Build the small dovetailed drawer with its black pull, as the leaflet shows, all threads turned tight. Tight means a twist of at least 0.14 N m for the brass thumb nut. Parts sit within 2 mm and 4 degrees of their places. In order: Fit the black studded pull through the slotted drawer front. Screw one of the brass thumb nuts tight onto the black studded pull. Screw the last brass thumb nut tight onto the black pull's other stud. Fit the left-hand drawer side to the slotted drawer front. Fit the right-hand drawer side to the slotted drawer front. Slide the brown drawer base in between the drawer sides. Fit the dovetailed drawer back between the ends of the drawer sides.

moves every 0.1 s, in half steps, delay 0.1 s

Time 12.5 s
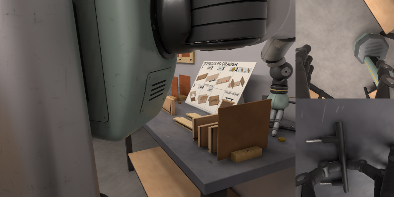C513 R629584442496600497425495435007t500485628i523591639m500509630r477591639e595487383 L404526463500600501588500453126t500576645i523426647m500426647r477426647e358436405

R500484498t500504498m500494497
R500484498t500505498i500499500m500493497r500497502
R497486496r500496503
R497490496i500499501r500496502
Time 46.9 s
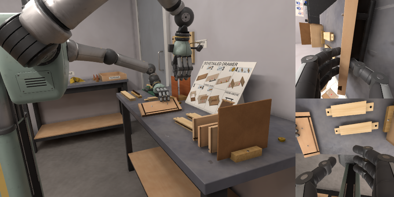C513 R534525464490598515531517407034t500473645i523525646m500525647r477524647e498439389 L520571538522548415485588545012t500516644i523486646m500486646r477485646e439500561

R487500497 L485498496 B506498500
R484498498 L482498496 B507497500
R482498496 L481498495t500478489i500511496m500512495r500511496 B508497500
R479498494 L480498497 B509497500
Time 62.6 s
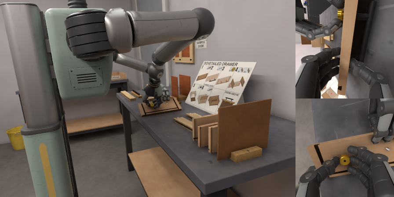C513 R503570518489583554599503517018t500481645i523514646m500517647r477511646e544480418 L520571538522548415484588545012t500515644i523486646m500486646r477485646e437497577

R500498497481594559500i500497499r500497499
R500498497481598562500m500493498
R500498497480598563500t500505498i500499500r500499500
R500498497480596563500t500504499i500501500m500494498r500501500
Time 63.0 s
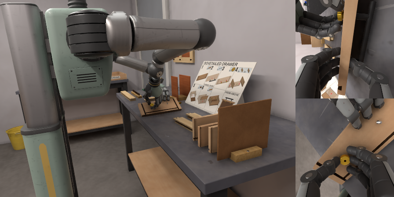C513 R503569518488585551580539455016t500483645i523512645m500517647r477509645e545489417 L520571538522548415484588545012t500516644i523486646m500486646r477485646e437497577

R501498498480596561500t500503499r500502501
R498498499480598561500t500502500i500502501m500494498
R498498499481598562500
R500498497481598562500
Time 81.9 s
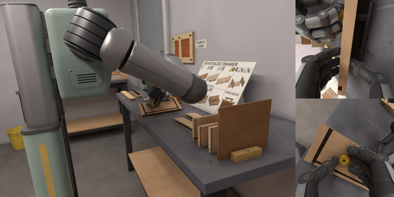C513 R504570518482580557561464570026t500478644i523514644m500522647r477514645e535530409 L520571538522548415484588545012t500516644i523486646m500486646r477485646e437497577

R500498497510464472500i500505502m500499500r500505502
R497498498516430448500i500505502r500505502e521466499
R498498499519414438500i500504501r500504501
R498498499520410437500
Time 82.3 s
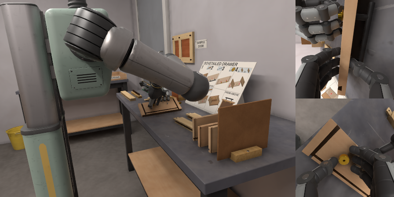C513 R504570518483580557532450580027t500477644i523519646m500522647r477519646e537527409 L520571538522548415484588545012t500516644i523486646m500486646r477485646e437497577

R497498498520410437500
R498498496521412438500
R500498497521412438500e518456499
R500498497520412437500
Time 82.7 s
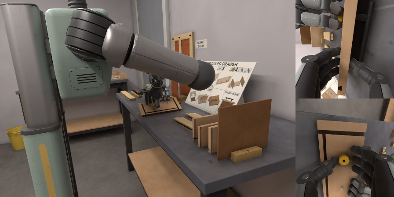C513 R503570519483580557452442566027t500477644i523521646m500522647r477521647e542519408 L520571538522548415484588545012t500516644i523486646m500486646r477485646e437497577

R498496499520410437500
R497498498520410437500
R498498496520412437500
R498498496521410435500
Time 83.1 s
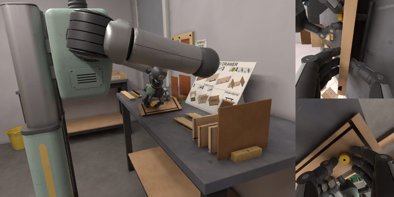C513 R503570519482580557404472509027t500477644i523521646m500522647r477521647e545509409 L520571538522548415484588545012t500516644i523486646m500486646r477485646e437497577

R497498498520410437500e508448509
R497500498520410437500
R500498497521412438500
R500498497521412438500t500500501i500501501
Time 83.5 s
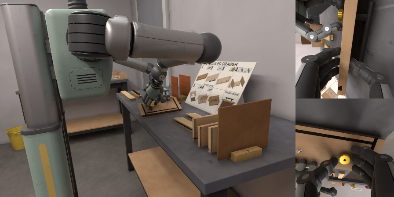C513 R503570518483580557419521446027t500477644i523521646m500522647r477521647e547498411 L520571538522548415484588545012t500516644i523486646m500486646r477485646e437497577

R500498497520412437500e499446514 Le507502501
R500498497520410437500
R498500496520410437500
R498500496521412438500
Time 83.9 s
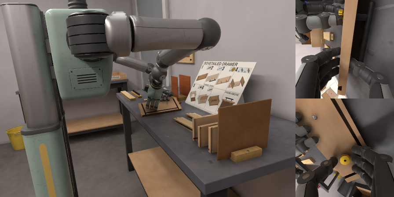C513 R504570518482580557487555418027t500477645i523522647m500522647r477521647e546487413 L520571538522548415484588545012t500516644i523486646m500486646r477485646e437497577

R500498497521412438500
R500498497520410437500e484446523
R498498499520412437500
R498498499520410437500
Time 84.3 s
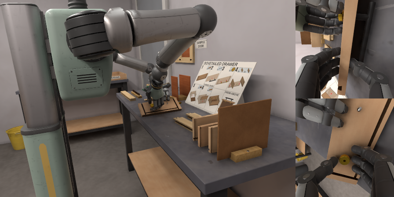C513 R504570518482580557563554444027t500477645i523522647m500522647r477521647e544476417 L520571538522548415484588545012t500516644i523486646m500486646r477485646e437497577

R500500497521412438500
R500498497521410438500
R500498497520412437500e469452529
R498498499519418441500
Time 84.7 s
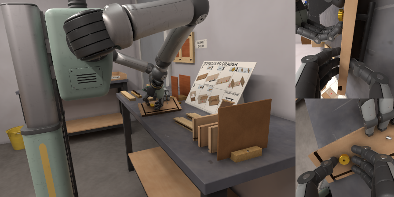C513 R504570518482580557598517507027t500477645i523522647m500522647r477521646e539465422 L520571538522548415484588545012t500516644i523486646m500486646r477485646e437497577

R497498498511448463500
R498498496504480488500
hold
hold
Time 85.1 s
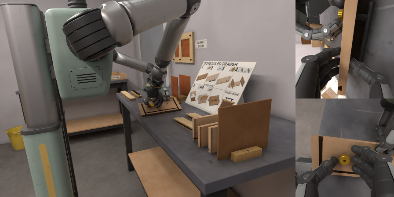C513 R503570518482580557588487546027t500477645i523522647m500522647r477521646e535459425 L520571538522548415484588545012t500516644i523486646m500486646r477485646e437497577

R499498502501502498500
Rt500503500i500497500m500497500r500499501
Rt500506500i500494500m500494500r500496501
R498500499r500495500
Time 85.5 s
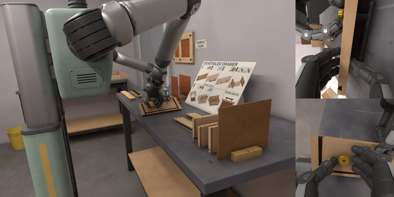C513 R504570519483580557588487545026t500477645i523521647m500521647r477521647e535459426 L520571538522548415484588545012t500516644i523486646m500486646r477485646e437497577

Rt500502499i500499499m500499499r500499499
Rt500505498i500498499m500499499r500498499
Rt500510496i500497498m500496498r500497499
R500498497499506504500t500513495i500495498m500494498r500495498
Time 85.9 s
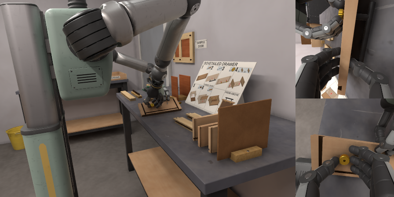C513 R504570519483580557588487545019t500480645i523517646m500518646r477518646e535459426 L520571538522548415484588545012t500516644i523486646m500486646r477485646e437497577

R500498497493538528500
R501498498486572550500i500496499m500492498r500496499
R501498498481586562500r500497500
R501498498480588563500
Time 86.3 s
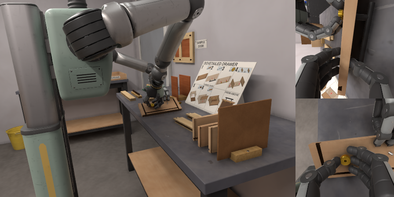C513 R503570519483580557598507520016t500484644i523512645m500518646r477513645e538464423 L520571538522548415484588545012t500516644i523486646m500486646r477485646e437497577

R501498498480590563500e521546481
R498498499481588562500i500499500m500491497
R498500499480588563500
R500500497479590565500
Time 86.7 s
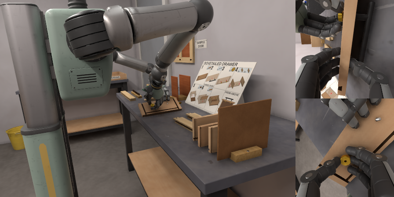C513 R503570519483580558575549455016t500484644i523511644m500518646r477511645e543473418 L520571538522548415484588545012t500516644i523486646m500486646r477485646e437497577

R500500497480590563500
R497498498481588562500
R497498498482590565500
R497498498482590565500e504552485
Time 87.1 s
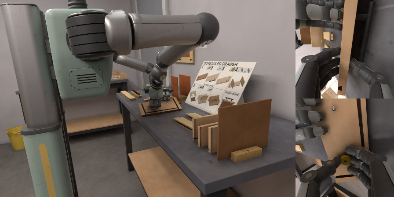C513 R504570519483580557503559419016t500484644i523510644m500518646r477511645e546485414 L520571538522548415484588545012t500516644i523486646m500486646r477485646e437497577

R498498499480588563500
R497498500480588563500
R498498499480590563500
R498496499481588562500t500509497m500489497r500499500
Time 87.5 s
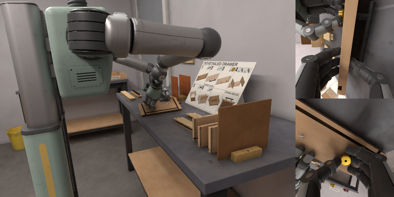C513 R503570519483580557428530437016t500484644i523510644m500518646r477511645e546497411 L520571538522548415484588545012t500516644i523486646m500486646r477485646e438496577

R498496499482590565500e495546493
R500498497482588565500
R500496497481588562500
R498496499480590563500
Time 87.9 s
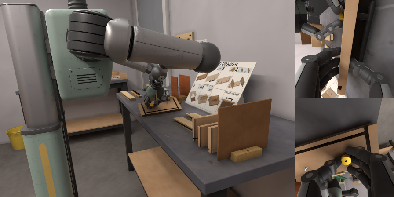C513 R503570519482580557402481496016t500485644i523510644m500519647r477511645e545508409 L520571538522548415484588545012t500515644i523486646m500486646r477485646e437497577

R497498500480590563500t500507498m500487496
R498498499480588563500t500506498m500488496
R500498497480588563500r500501500
R500498497480590563500t500505498i500501501m500490497e483538499
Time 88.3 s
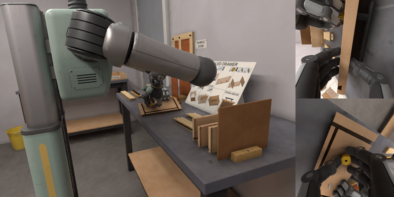C513 R503570519483580557439446558016t500485644i523510644m500519647r477510645e542518409 L520571538522548415484588545012t500516644i523486646m500486646r477485646e437497577

R501496498480590563500
R501496498480590563500t500504499r500501501
R498498499480588563500
R498498499484582559500t500506498
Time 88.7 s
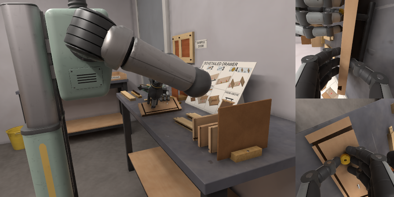C513 R503570519483580557518446582016t500483645i523511645m500518647r477511645e538526409 L520571538522548415484588545012t500516644i523486646m500486646r477485646e437497577

R501498498490552535500m500492497
R501498498496520512500t500506498i500501500m500494498r500501500
Rt500505498
hold
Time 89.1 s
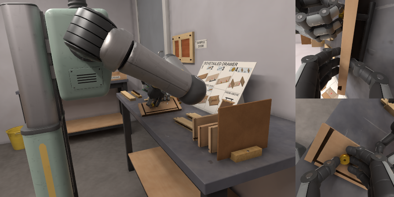C513 R503570519483580557562464570016t500483645i523511645m500517647r477512646e534531409 L520571538522548415484588545012t500516644i523486646m500486646r477485646e437497577

Rt500504499m500495498
Rt500501500m500499500
Rt500501500m500501500
Rt500499500
Ri500501500m500501500r500501500
Rt500499500i500502500m500501500r500502500
Rt500497499i500504500m500504500r500504500
Rt500495500i500507501m500504500r500506501
Rt500495499r500506501
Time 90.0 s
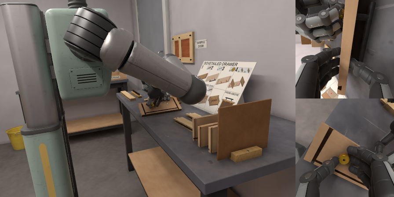C513 R504570519483580557562463570021t500479645i523514645m500519647r477515646e534531409 L520571538522548415484588545012t500516644i523486646m500486646r477485646e437497577

Ri500505501m500501500
R497498498502494497500
R497498498508462473500t500501500r500502500
R498498496516430448500i500502500e521466499
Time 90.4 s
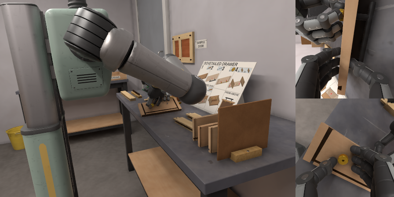C513 R504570519483580557560462571029t500475645i523520646m500522647r477520647e534531409 L520571538522548415484588545012t500516644i523486646m500486646r477485646e437497577

R500498497519414438500
R498498499519412438500
R498498499520410437500
R497498498521410435500
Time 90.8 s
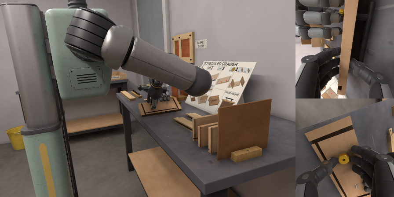C513 R504570519483580557492441581027t500477645i523522646m500522647r477521647e539524409 L520571538522548415484588545012t500516644i523486646m500486646r477485646e437497577

R498498496520410437500e518458499
R498498496520412437500
R498498499520412437500
R498498499520412437500e515452504
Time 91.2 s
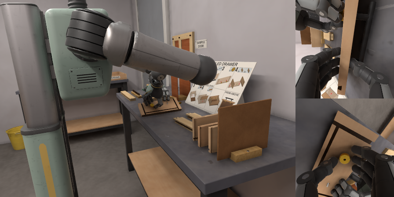C513 R503570519483580557422454542027t500477645i523522646m500522647r477521647e543515409 L520571538522548415484588545012t500516644i523486646m500486646r477485646e437497577

R498498499520410437500
R498498496520410437500
R498500496520412437500
R498500496520412437500e507450508
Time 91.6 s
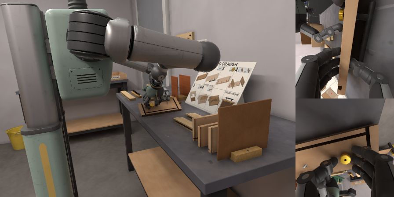C513 R503570519483580557403497476027t500477645i523522646m500522647r477521647e546504410 L520571538522548415484588545012t500516644i523486646m500486646r477485646e437497577

R498498496520410437500
R498498499520412437500i500500501
R498500499520412437500
R500500497520410437500
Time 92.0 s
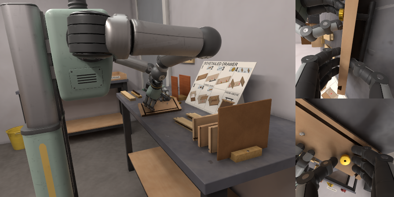C513 R503570519483580557447542426027t500477645i523522646m500522647r477521647e547493412 L520571538522548415484588545012t500516644i523486646m500486646r477485646e437497577

R500500497520410437500i500499500e493448518
R500498497521410438500i500499500
R498498499521410438500
R498500499520412437500
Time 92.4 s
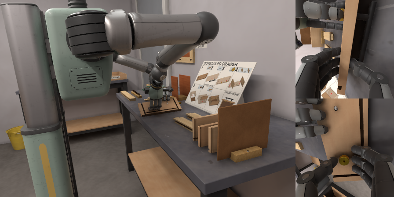C513 R504570519483580557527560425027t500477645i523522647m500522647r477521647e546482415 L520571538522548415484588545012t500516644i523486646m500486646r477485646e438497577

R500500497521412435500e481444523
R498498496520412437500
R500498497520412437500
R498500499520412437500
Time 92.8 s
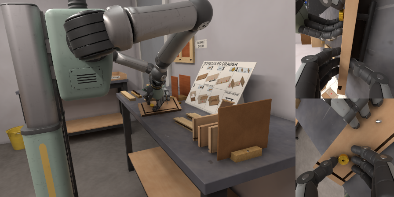C513 R504570519483580557588538473027t500477645i523521647m500521647r477521646e542470420 L520571538522548415484588545012t500516644i523486646m500486646r477485646e437497577

R498500499520410437500
R498498499519416441500r500502501
R500498497513448464500
Rr500502501
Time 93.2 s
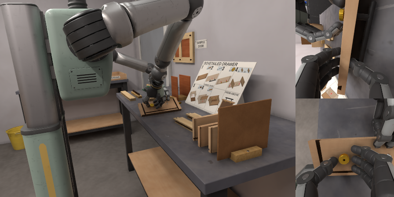C513 R504570519483580557592493537027t500477645i523521647m500521647r477520646e536461425 L520571538522548415484588545012t500516644i523486646m500486646r477485646e437497577

Rr500502501
R498498499500500500500r500502501
hold
R496500502
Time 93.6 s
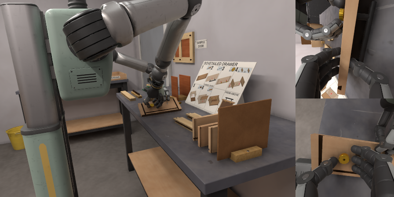C513 R504570519483580557588487545027t500477645i523521647m500521647r477521647e535460425 L520571538522548415484588545012t500516644i523486646m500486646r477485646e437497577

R496500502501502498500t500501500i500498500m500498500r500499500
R496500502t500505500i500495500m500495500r500495500 Li500511496m500512495r500513495
R497500500500500500500i500495500m500495500
Ri500495500m500495500r500495500
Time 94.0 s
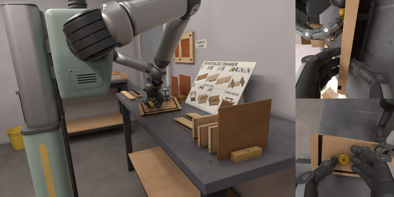C513 R503570519484580558589486544024t500478645i523520647m500520647r477520647e535460426 L520571538522548415484588545012t500516644i523486646m500486646r477485646e437497577

Rt500501499i500500499m500499499r500500499
Rt500505498i500499499m500498499r500499499
Rt500510496i500497498m500496498r500497499
Rt500511496i500496499m500495498r500496499
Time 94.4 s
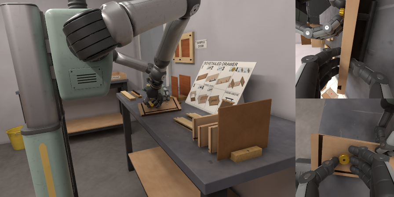C513 R503570519483580557589486544018t500480644i523516646m500516646r477517646e535460426 L520571538522548415485588545012t500516644i523486646m500486646r477485646e438497577

R498498499499506504500t500511496i500495499m500494498r500495499
R498498499492538527500m500493498
R501498498486572550500t500509497m500492498
R501498498483586560500i500498500m500491498r500498500
